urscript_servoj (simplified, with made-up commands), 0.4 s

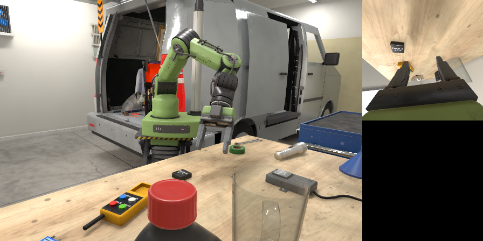R joints -16 55 42 85 64 6 25, 535 191 1002, 57 -21 -80, 36 93 1, 69. Torso joints 274. Camera 1207 125 1219, -98 -4 -21, -4 100 2
servoj([-0.2845, 0.9556, 0.7370, 1.4784, 1.1147, 0.1042, 0.4408])
rq_move(69)
set_torso([0.274])

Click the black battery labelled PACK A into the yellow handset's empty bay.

servoj([-0.2803, 1.0216, 0.6123, 1.4388, 1.1911, 0.2069, 0.7221])
set_torso([0.276])
